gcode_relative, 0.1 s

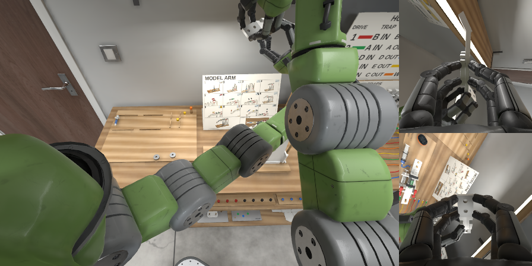R 659 172 585, 43 35 -83, 30 81 50, 23, tips 18 -19 145, 18 20 145, -18 20 145, -18 -19 145. L 720 138 571, 29 81 51, -6 55 -84, 10, tips 19 11 145, 18 -15 145, -18 -14 145, -18 12 145. Base. Head 29 49. Camera 105 38 769, 58 32 -75, 48 -88 0

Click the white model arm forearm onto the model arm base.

T1 G91 G1 X0.0 Y0.0 Z0.0 A0.0 B0.0 C0.0 S7.9
T2 G91 G1 X0.0 Y0.0 Z0.0 A0.0 B0.0 C0.0 S4.6
T2 M100 (thumb) 0.0 16.1 8.0
T2 M100 (index) 0.0 -26.1 13.1
T2 M100 (middle) 0.0 -26.1 14.0
T2 M100 (ring) 0.0 25.1 13.1
